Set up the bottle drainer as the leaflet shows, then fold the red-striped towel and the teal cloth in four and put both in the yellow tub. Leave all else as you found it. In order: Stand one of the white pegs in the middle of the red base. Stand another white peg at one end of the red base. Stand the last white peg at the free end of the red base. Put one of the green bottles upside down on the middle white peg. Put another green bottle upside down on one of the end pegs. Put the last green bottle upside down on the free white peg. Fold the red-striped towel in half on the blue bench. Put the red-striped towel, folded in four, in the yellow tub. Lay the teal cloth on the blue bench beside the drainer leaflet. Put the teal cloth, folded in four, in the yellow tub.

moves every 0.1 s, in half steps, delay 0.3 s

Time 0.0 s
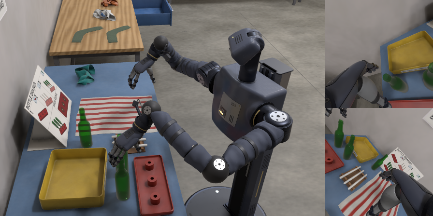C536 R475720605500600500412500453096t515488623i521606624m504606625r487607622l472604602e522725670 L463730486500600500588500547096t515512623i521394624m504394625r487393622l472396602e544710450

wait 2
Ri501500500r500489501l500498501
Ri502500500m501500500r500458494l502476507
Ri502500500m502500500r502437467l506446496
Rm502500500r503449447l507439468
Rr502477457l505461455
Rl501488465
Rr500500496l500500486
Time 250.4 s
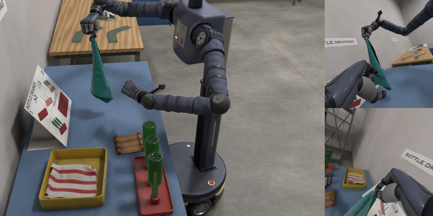C536 R411675635502591458458462417000t514537626i517551626m507545563r490543556l478541551e439675745 L459730603475569568563564457024t515481624i515426625m506457574r491460566l479461559e558700535

hold
hold
hold
hold
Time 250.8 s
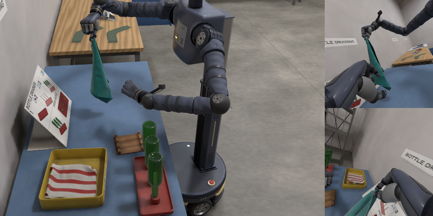C536 R411675635502591458458462417000t514537626i517551626m507545563r490543556l478541551e439675745 L459730603475569568563564457024t515481624i515426625m506457574r491460566l479461559e558700535

hold
hold
hold
hold
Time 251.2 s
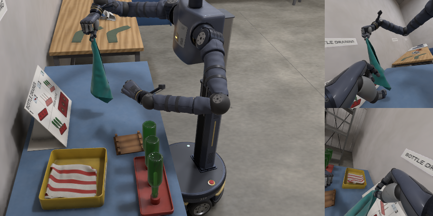C536 R411675635502591458458462417000t514537626i517551626m507545563r490543556l478541551e439675745 L459730603475569568563564457024t515481624i515426625m506457574r491460566l479461559e558700535

hold
hold
hold
hold
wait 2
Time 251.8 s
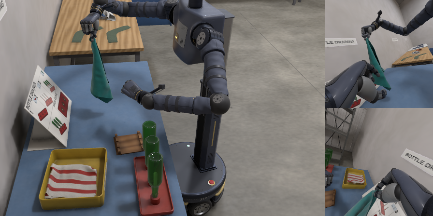C536 R411675635502591458458462417000t514537626i517551626m507545563r490543556l478541551e439675745 L459730603475569568563564457024t515481624i515426625m506457574r491460566l479461559e558700535

hold
hold
hold
hold
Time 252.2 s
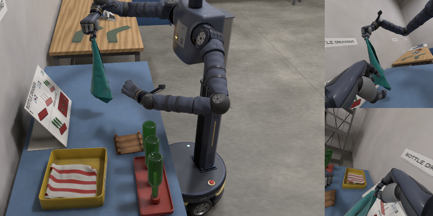C536 R411675635502591458458462417000t514537626i517551626m507545563r490543556l478541551e439675745 L459730603475569568563564457024t515481624i515426625m506457574r491460566l479461559e558700535

hold
hold
hold
hold
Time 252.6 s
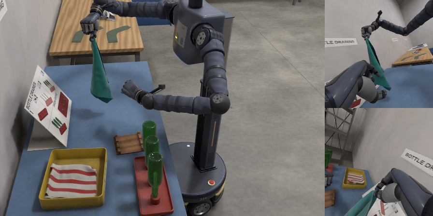C536 R411675635502591458458462417000t514537626i517551626m507545563r490543556l478541551e439675745 L459730603475569568563564457024t515481624i515426625m506457574r491460566l479461559e558700535

hold
hold
hold
L495496507508492497500t500497500i500502500
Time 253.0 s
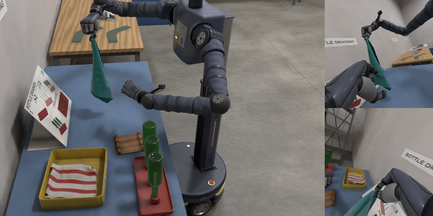C536 R411675635502591458458462417000t514537626i517551626m507545563r490543556l478541551e439675745 L459730603475569568563564457024t515481624i515426625m506457574r491460566l479461559e558700535

L490490513515482494500t500494500i500505500e514526514
L483482522525472491500e521544526
L475478529533464490500t500495500i500505500e520548532
L474474533537460489500t500496500i500505500e514546533
L474474533537458487500t500498500i500502500e507538527
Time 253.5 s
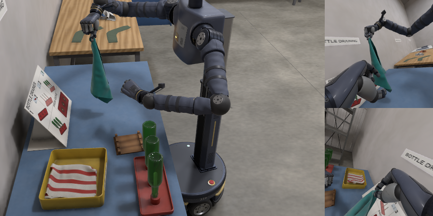C536 R411675635502591458458462417000t514537626i517551626m507545563r490543556l478541551e439675745 L458729604472566570567565465021t515478625i515427625m506457574r491460566l479461559e559703536

L472474534537458487500t501490498i501510498m500500498r499500499l500499499
L472472536539458487500t500497499i500504499m500499500r499500500l500499500
L472474538539458487500t501491498i501509498m500500498r500500498l500500499e478544535
L472474536537458487500t499504501i499496501m500500501r500500501l500500501e472558552
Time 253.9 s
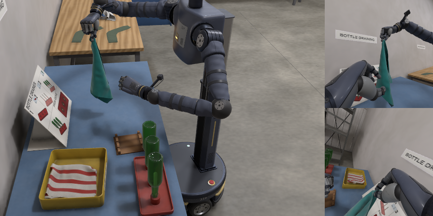C536 R411675635502591458458462417000t514537626i517551626m507545563r490543556l478541551e439675745 L451723611456549575578563504013t515473625i515433625m506457574r491460566l479461559e562712543

L472474538537458487500i499496501m500500501e466568569
L472472538537458487500e460574588
L472472538537458487500
L472474538537458487500
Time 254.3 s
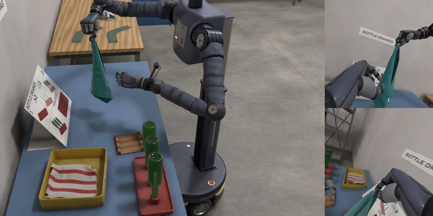C536 R411675635502591458458462417000t514537626i517551626m507545563r490543556l478541551e439675745 L444716619437533570575548545003t516466623i516440624m506457573r490460565l478461559e558722550

L472474538537458487500
L474474535535460488500e442540632
L478478531527468491500e441516594
L484484520519478494500e456504564
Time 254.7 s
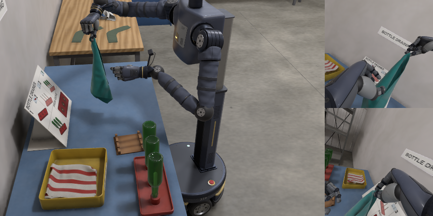C536 R411675635502591458458462417000t514537626i517551626m507545563r490543556l478541551e439675745 L437709627419521555559524577011t515471624i515435625m506456574r490460566l478461560e548738573

L493492509512488497500
hold
hold
hold
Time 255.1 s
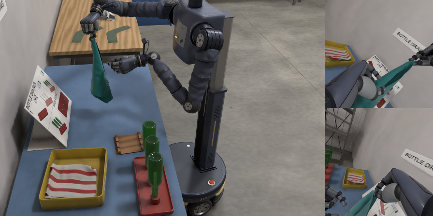C536 R411675635502591458458462417000t514537626i517551626m507545563r490543556l478541551e439675745 L432705633409517538539502592011t515471624i515435625m506456574r490460566l478461560e536743595

hold
hold
L498502500
hold
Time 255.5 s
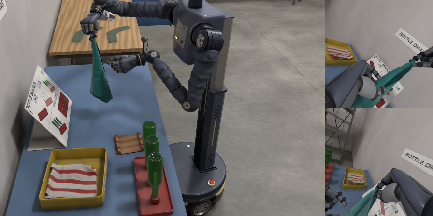C536 R411675635502591458458462417000t514537626i517551626m507545563r490543556l478541551e439675745 L432704633409517537537500593011t515471624i515435625m506456574r490460566l478461560e536743597

hold
hold
hold
hold
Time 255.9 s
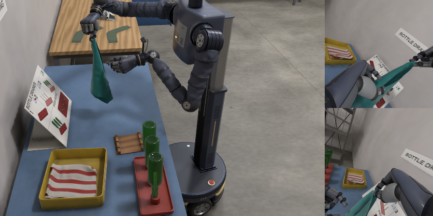C536 R411675635502591458458462417000t514537626i517551626m507545563r490543556l478541551e439675745 L432704633409517537538500593011t515471624i515435625m506456574r490460566l478461560e536743597

hold
hold
hold
hold
hold
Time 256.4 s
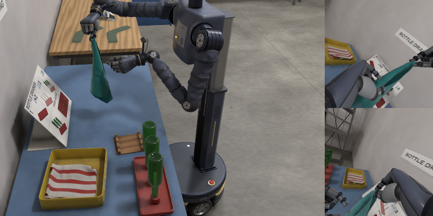C536 R411675635502591458458462417000t514537626i517551626m507545563r490543556l478541551e439675745 L432704633409517537538500593011t515471624i515435625m506456574r490460566l478461560e536743597

hold
hold
hold
hold
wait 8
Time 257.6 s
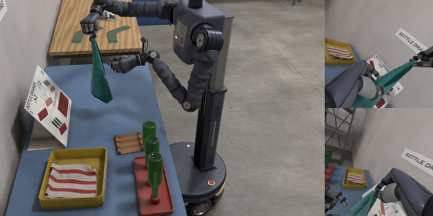C536 R411675635502591458458462417000t514537626i517551626m507545563r490543556l478541551e439675745 L432704633409517537538500593011t515471624i515435625m506456574r490460566l478461560e536743597

hold
hold
hold
hold
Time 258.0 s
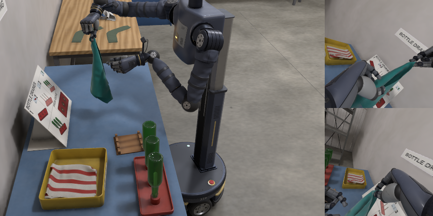C536 R411675635502591458458462417000t514537626i517551626m507545563r490543556l478541551e439675745 L432704633409517537538500593011t515471624i515435625m506456574r490460566l478461560e536743597

hold
hold
hold
hold
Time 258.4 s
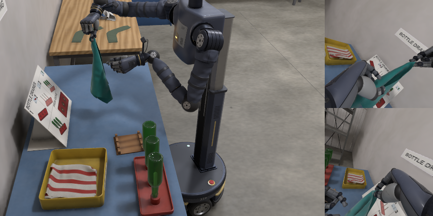C536 R411675635502591458458462417000t514537626i517551626m507545563r490543556l478541551e439675745 L432704633409517537538500593011t515471624i515435625m506456574r490460566l478461560e536743597

hold
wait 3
L487490508
L474482517
L469480524
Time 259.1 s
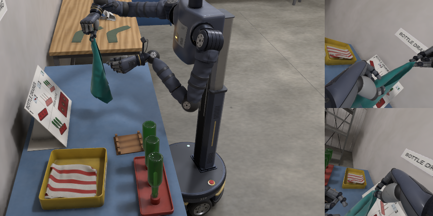C536 R411675635502591458458462417000t514537626i517551626m507545563r490543556l478541551e439675745 L432704633409517537538500593011t515471624i515435625m506456574r490460566l478461560e536743597

L467482528
L469488528
L471496526e461486507
L473500526e454482490
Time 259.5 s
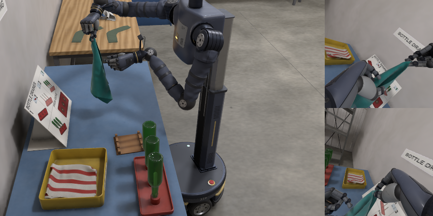C536 R411675635502591458458462417000t514537626i517551626m507545563r490543556l478541551e439675745 L427701636409517537538500593011t515471624i515435625m506456574r490460566l478461560e530742601

L474506521e458480483
L484524514e477486477
L495540505e502498480
L504548500e518508486
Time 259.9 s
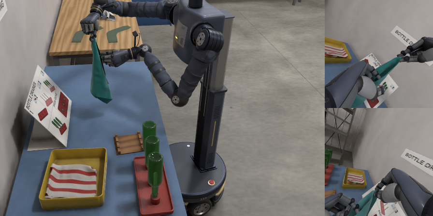C536 R411675635502591458458462417000t514537626i517551626m507545563r490543556l478541551e439675745 L420700642409517537537500593011t515471624i515435625m506456574r490460566l478461560e521739603

R502498500 L508550497
L507552495
L505550495
L508548497
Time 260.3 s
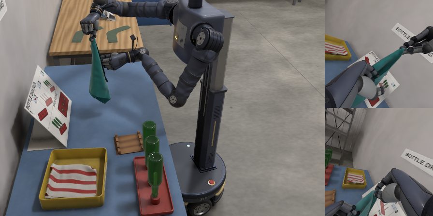C536 R411675635502591458458462417000t514537626i517551626m507545563r490543556l478541551e439675745 L418708644409517537537500593011t515471624i515435625m506456574r490460566l478461560e520738599

L508546497
L510544497
L509542495
L509542495
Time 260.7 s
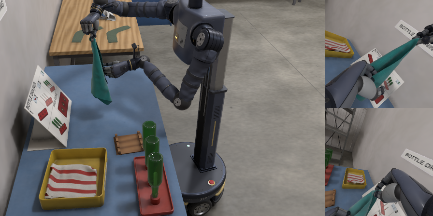C536 R411675635502591458458462417000t514537626i517551626m507545563r490543556l478541551e439675745 L419719643409517537538500593011t515471624i515435625m506456574r490460566l478461560e526740597

L508540497
L508538497
L508534497e511500491
L506520499
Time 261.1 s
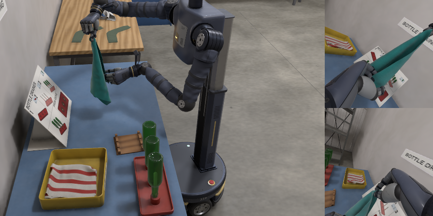C536 R411675635502591458458462417000t514537626i517551626m507545563r490543556l478541551e439675745 L421728642409517537538500593011t515471624i515435625m506456574r490460566l478461560e531742595

L502506500
hold
L500500500
hold
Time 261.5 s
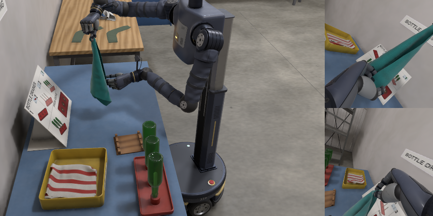C536 R411675635502591458458462417000t513537626i517551626m507545563r490543556l478541551e439675745 L423735642409517537538500593011t515471624i515435625m506456574r490460566l478461560e533742594

hold
L501506494
L503512490t500495500i500503500
L503510492t500494500i500504500
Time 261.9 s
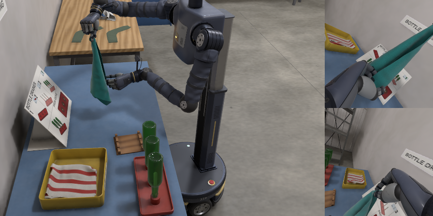C536 R411675635502591458458462417000t513537626i517551626m507545563r490543556l478541551e439675745 L423735642409517537538500593011t515471624i515435625m506456574r490460566l478461560e533742594

Li500504500
Lt500495500i500504500
Lt500496500i500504500
Lt500496500i500504500
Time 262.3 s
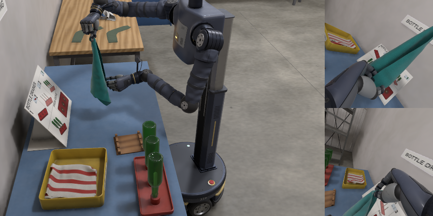C536 R411675635502591458458462417000t513537626i517551626m507545563r490543556l478541551e439675745 L423737640409517537538500593006t515468624i515437625m506456574r490460566l478461560e534742593

Lt500495500i501505500
Lt500495500i501505500
Lt500495500i501505500
Lt500494500i500505500
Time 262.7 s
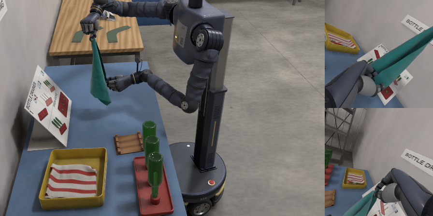C536 R411675635502591458458462417000t513537626i517551626m507545563r490543556l478541551e439675745 L423737640409517537538500593000t515463624i516442625m506456574r490460566l478461560e534742593

Lt500493499i501506499
Li501507498
Lt501492497i502509497
Lt502482493i503518493m500500498r500500497l501500498
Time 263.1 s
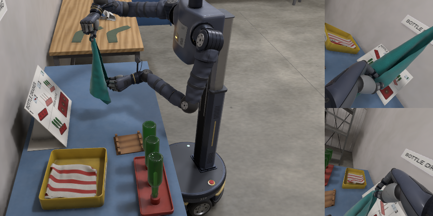C536 R411675635502591458458462417000t513537626i517551626m507545563r490543556l478541551e439675745 L423737640409517537538500593000t515460626i516445626m506456574r490460566l478461560e534742593

Lt503473488i505526488m500500497
Lt503470487i505528486m500500497r500500497l501500497
Lm500500497r500500497
Lm500500497r500500497l501500498
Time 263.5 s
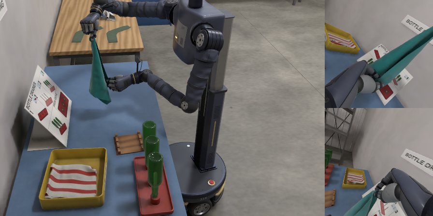C536 R411675635502591458458462417000t513537626i517551626m507545563r490543556l478541551e439675745 L423737640409517537538500593000t515460626i517446626m506456574r490459566l478461559e534742593

Lm500500497r500500497l501500498
Lm500500497r500500497l500500498
Lm500500497l500500498
Lm500500497r500499497l500500498
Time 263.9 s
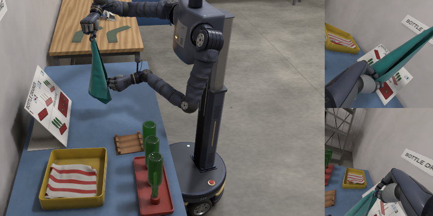C536 R411675635502591458458462417000t513537626i517551626m507545563r490543556l478541551e439675745 L423737640409517537538500593000t514459625i516446626m506456570r490460562l479461556e534742593

Lm500500497l500499498
Lr500499498l500499498
Lm500499498r500499498
Ll500499499
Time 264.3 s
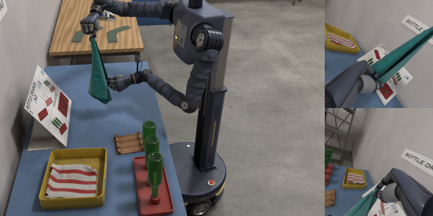C536 R411675635502591458458462417000t513537626i517551626m507545563r490543556l478541551e439675745 L423737640409517537538500593000t513459625i516446626m506456566r490460559l479460554e534742593

Lr499499499
Lr499498499
hold
hold
hold
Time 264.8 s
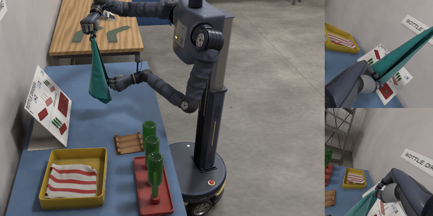C536 R411675635502591458458462417000t513538626i517551626m507545563r490543556l478541551e439675745 L423737640409517537538500593000t513458625i516447626m506455563r490458556l478459551e534742593

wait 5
R488512498502502500500 L515492492489500493500
R475526495504504500500 L530484482480498486500
R465540492504506500500 L541478475471498481500
R457548491506508499500 L547474470465498480500
R457554491506508499500 L544468466465498478500
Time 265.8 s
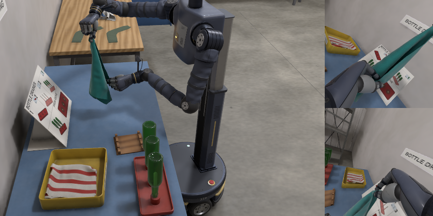C536 R409677635502591459457463417000t513538626i517551626m507545563r490543556l478541551e439675745 L426736639409522536537504593000t512458625i516447626m506455563r490457556l478459551e535742592

R459556493506506499500e498512486 L536466463463498476500e490490471
R463560493504506500500e499514488 L523464459463498476500
R467562494504506500500 L513462458463498476500
R469562494506506499500 L509460457463496476500
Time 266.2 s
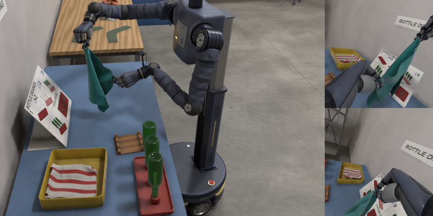C536 R400688633501593462453467418000t513538626i517551625m507545563r490543556l478541551e439678742 L436731632414545526538520590000t512458625i516446626m506455563r490457556l478459551e538741587

R471560494506508497500 L507460457463496478500
R471562494504508498500 L505460457463498478500
R471560494504506500500 L505462457465498478500e476492503
R477552493504504500500 L506468465469498480500e490504519
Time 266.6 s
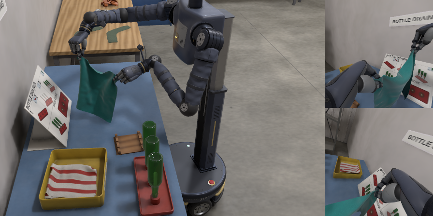C536 R393701632500594466449471419000t513538625i517551625m507545563r490543556l478541551e438682738 L439723622424564509541538583000t512458625i516446626m506455563r490457556l478459551e532738581

R483538496502504500500 L505478475476498485500e495506521
R492520499i505474487 L502486486487498494500e498502512
hold
Rt506530487
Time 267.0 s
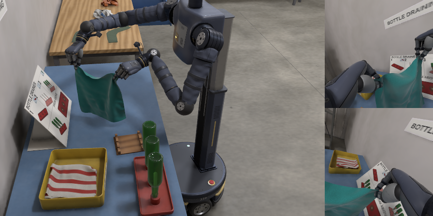C536 R387714630500595469445474421000t512538625i517551625m507545563r490543556l478541551e438686734 L441716612435576491548550572000t512457625i516446626m506455563r490457556l478459551e527736581

R500498500502500502500
Rt507529487i505475487
R500500500500500500500
hold
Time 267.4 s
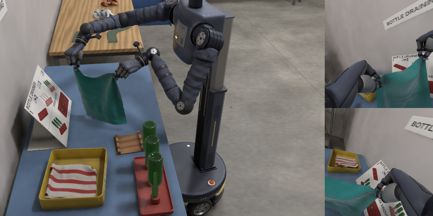C536 R386715630500595469445474421000t511540625i517549625m507545563r490543556l478541551e439687733 L441715611437576488548551571000t512457625i516446626m506455563r490457556l478459551e527737583

Rt508530488
hold
hold
hold
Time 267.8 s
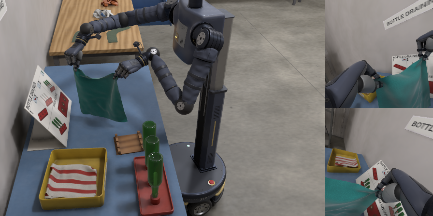C536 R386715630499595469445474421000t510540625i517548625m507545563r490543556l478541551e438687733 L441715611436576488548551571000t512457625i516446626m506455563r490457556l478459551e527737583

hold
hold
hold
hold
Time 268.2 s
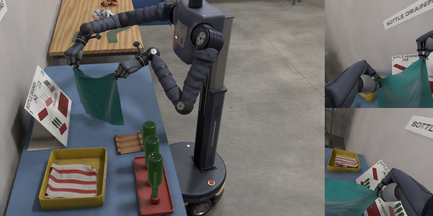C536 R386715630499595469445474421000t509541625i517548625m507545563r490543556l478541551e438687733 L441715611436576488548551571000t512457625i516446626m506455563r490457556l478459551e527737583

hold
hold
hold
hold
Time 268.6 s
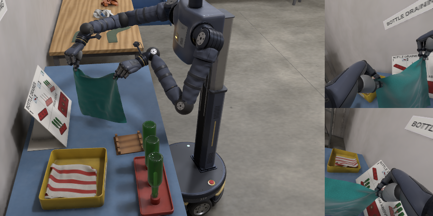C536 R386715630499595469445474421000t509541625i517548625m507545563r490543556l478541551e438687733 L441715611436576488548551571000t512457625i516446626m506455563r490457556l478459551e527737583

hold
hold
hold
hold
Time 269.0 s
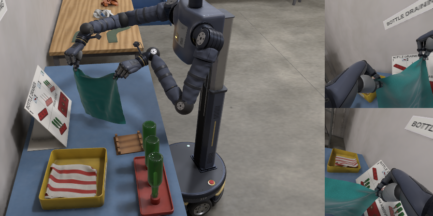C536 R386715630499595469445474421000t509541625i517548625m507545563r490543556l478541551e438687733 L441715611436576488548551571000t512457625i516446626m506455563r490457556l478459551e527737583

hold
hold
hold
hold
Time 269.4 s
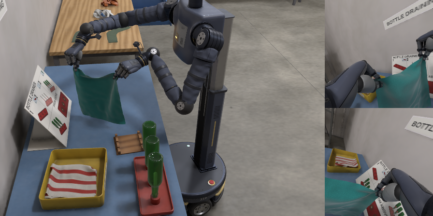C536 R386715630499595469445474421000t509541625i517548625m507545563r490543556l478541551e438687733 L441715611436576488548551571000t512457625i516446626m506455563r490457556l478459551e527737583

hold
hold
hold
hold
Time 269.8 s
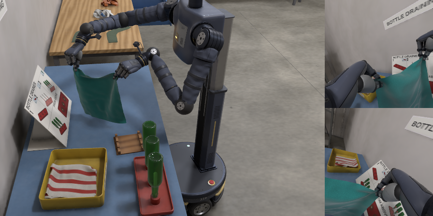C536 R386715630499595469445474421000t509541625i517548625m507545563r490543556l478541551e438687733 L441715611436576488548551571000t512457625i516446626m506455563r490457556l478459551e527737583

hold
hold
hold
hold
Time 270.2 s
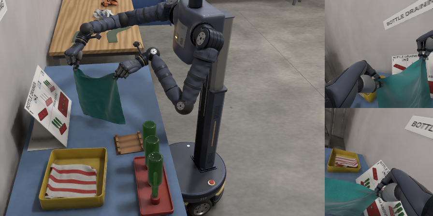C536 R386715630499595469445474421000t509541625i517548625m507545563r490543556l478541551e438687733 L441715611436576488548551571000t512457625i516446626m506455563r490457556l478459551e527737583

hold
hold
hold
hold
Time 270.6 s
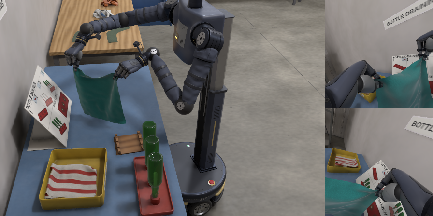C536 R386715630499595469445474421000t509541625i517548625m507545563r490543556l478541551e438687733 L441715611436576488548551571000t512457625i516446626m506455563r490457556l478459551e527737583

hold
R503518508 L505520507e520514514
R504542518 L510542515e542524527
R508562531 L515562526e549522524
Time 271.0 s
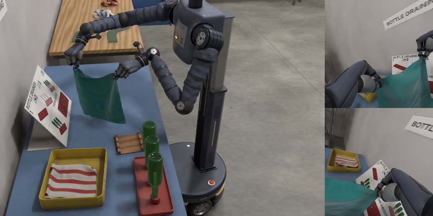C536 R386715630499595469445474421000t509541625i517548625m507545563r490543556l478541551e438687733 L441715611436576488548551571000t512457625i516446626m506455563r490457556l478459551e527737583

R511572541 L519572538498500500500
R514574551 L522572550e530510512
R519568556 L523568558e518508518
R521564560 L521564560
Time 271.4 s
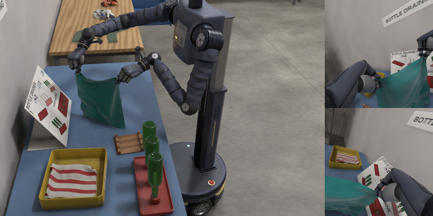C536 R387725635499595469445474421000t509541625i517548625m507545563r490543556l478541551e441691737 L443726615437576487548551571000t512457625i516446626m506455563r490457556l478459551e534740587

R524564562 L522564562
R524562564 L524564564
R524562562 L524564564
R522564562 L522562562
